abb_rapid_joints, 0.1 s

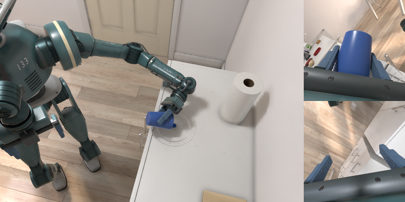R joints 128 8 -97 77 -53 97 -111, 416 18 1191, 0 0 -100, 0 100 0, 110. L joints -1 58 10 71 -48 95 -148, 394 423 924, 26 -93 -24, -62 3 -78, 66. Torso joints 387. Camera 813 113 1818, -47 32 -82, 52 85 3
T_ROB_R: MoveAbsJ [127.7,8.2,-96.6,77.5,-53.4,97.2,-110.7], vmax, fine, tool0;
T_ROB_R: g_MoveTo 110.0;
T_ROB_L: MoveAbsJ [-0.9,57.7,10.2,71.0,-47.5,94.8,-147.9], vmax, fine, tool0;
T_ROB_L: g_MoveTo 66.2;
Set_torso [386.6];

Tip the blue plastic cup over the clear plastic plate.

T_ROB_L: MoveAbsJ [2.0,57.1,8.4,67.2,-45.5,97.6,-146.0], vmax, fine, tool0;
T_ROB_L: g_MoveTo 64.0;
